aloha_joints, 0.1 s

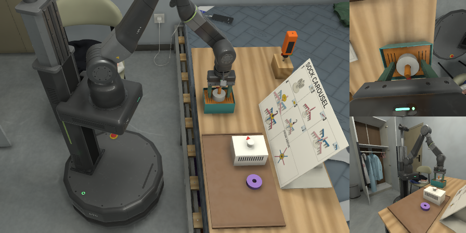R joints -27 44 93 0 42 -82, 512 152 399, 0 0 -100, -95 -32 0, 70. Torso joints 431. Base. Camera 625 -898 1448, -19 63 -76, 96 29 0
[-0.463, 0.776, 1.630, -0.006, 0.733, -1.426, 0.64, 0.431, 0.000, 0.000, 0.000]

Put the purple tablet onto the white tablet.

[-0.461, 0.770, 1.628, -0.006, 0.740, -1.427, 0.64, 0.431, 0.000, 0.000, 0.000]
